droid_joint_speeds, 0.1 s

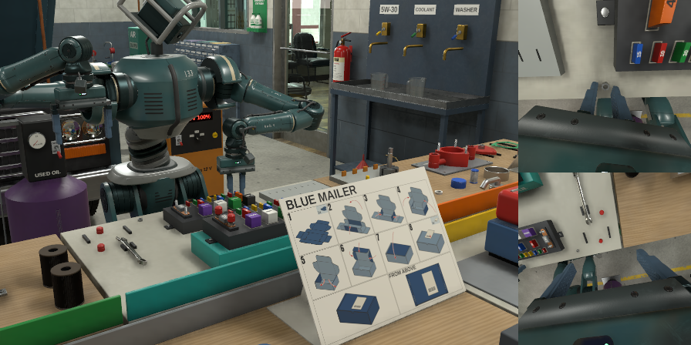R joints 110 77 -81 120 -71 112 -132, 336 -338 1125, 1 0 -100, -2 -100 0, 110. L joints 64 45 -90 135 64 -91 75, 278 133 867, 1 0 -100, -27 -96 0, 25. Torso joints 407. Base. Camera 1672 -718 1431, -79 53 -29, 56 83 0

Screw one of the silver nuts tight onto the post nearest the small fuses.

[0.00, 0.00, 0.00, 0.00, 0.00, 0.00, 0.00, 0.00, 0.10, -0.01, -0.15, -0.02, -0.01, 0.10, 0.04, 0.77, 0.001, 0.000, 0.000, 0.00]
